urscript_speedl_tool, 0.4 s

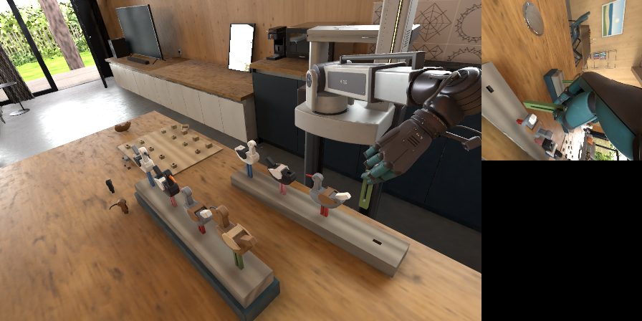R 251 383 475, -42 80 42, -67 4 -74, 5, tips 15 35 123, 23 57 122, 6 55 124, -8 29 68, -17 31 60. Base. Camera 1541, -6 54 84, 99 11 0

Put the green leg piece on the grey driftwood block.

speedl(in_tool([0.179, -0.004, 0.065, 0.01, 0.00, -0.01]), a=5)
rq_move(255)
set_thumb([0.000, 0.000, 0.000])
set_index([0.000, 0.000, 0.000])
set_middle([0.000, 0.000, 0.000])
set_ring([0.000, 0.000, 0.000])
set_little([0.000, 0.000, 0.000])
set_base([0.000, 0.000, 0.000])
